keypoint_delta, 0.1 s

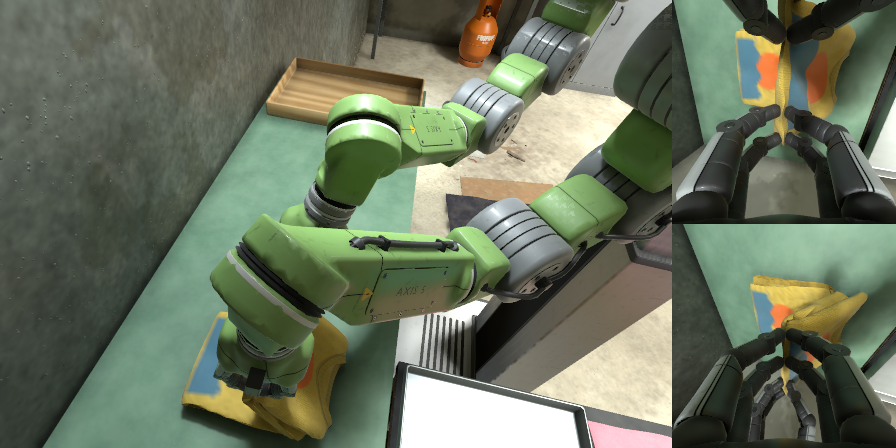R -44 472 271, -36 90 -24, 93 33 -16, 0, tips 19 -5 148, 18 10 149, -18 8 148, -18 -8 148. L -62 476 162, -15 99 8, 97 16 -16, 1, tips 17 7 148, 18 -11 148, -18 -9 147, -18 8 148. Base. Camera 1455, 5 76 65, 100 -7 0

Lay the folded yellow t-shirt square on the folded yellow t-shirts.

R486510503500500500500500500t499516492i500476488m500477488r500524487 L482509504502499499511502498t501483492i500525488m500521490r500477488 B500500500
